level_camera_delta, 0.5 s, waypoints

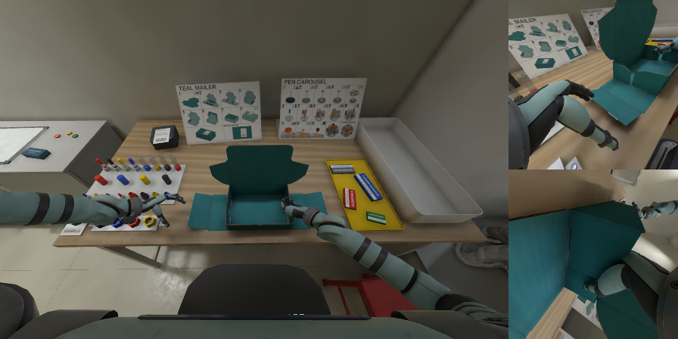R 138 615 329, -2 47 88, -100 0 -2, 0, tips 13 34 104, 19 43 105, 5 44 106. L -289 586 264, 55 81 -19, -33 0 -94, 81, tips 13 10 103, 18 -85 105, 4 -88 105. Base. Head 0 49. Camera 664, 0 78 62, 100 0 0

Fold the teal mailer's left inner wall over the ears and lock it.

R501504500501500500501t506529484i498484492m499490494 L516564524500500500477t500483502i500513501m500512500 B500499500
